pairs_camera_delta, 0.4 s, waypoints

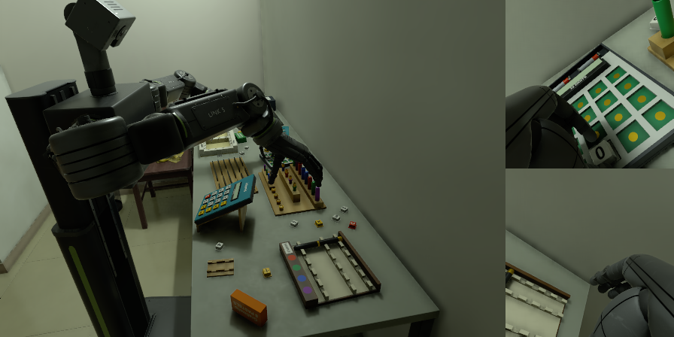R 91 24 712, 6 89 45, 100 -4 -6, 81, tips 13 -10 103, 18 89 104, 3 90 105, -11 90 102, -24 88 86. L 72 -60 1462, 9 93 35, -96 18 -22, 16, tips 13 -19 104, 13 -57 105, 5 -37 60, -9 -34 54, -18 -33 49. Base. Camera 640, -7 -89 -45

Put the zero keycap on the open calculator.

R: position x=+0 y=+0 z=+0 | L: position x=+3 y=-20 z=-29 rotation rx=+0.0 ry=-0.1 rz=-0.1 grip=+2 thumb thumb_x=+0 thumb_y=+2 thumb_z=+0 index index_x=+0 index_y=-2 index_z=+0 middle middle_x=+0 middle_y=+0 middle_z=+2 ring ring_x=+0 ring_y=+0 ring_z=+1 little little_x=+0 little_y=+0 little_z=+1 | base forward=+0 left=+0 turn_left=+0.0
